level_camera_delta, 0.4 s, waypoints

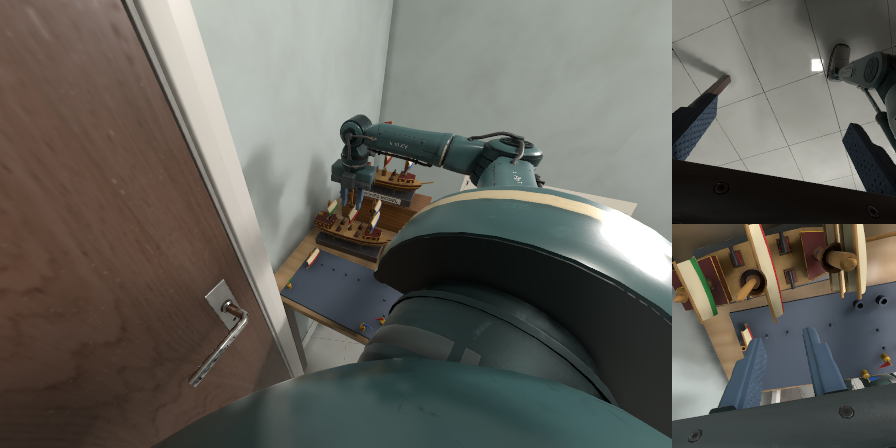R 45 391 536, -1 100 1, 91 2 -42, 33. L -315 546 -375, 0 100 -2, 66 1 75, 110. Base. Head -49 41. Camera 622, 0 66 75, 100 0 0

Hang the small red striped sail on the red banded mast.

R382589467501503502502 L500500500 B500500500
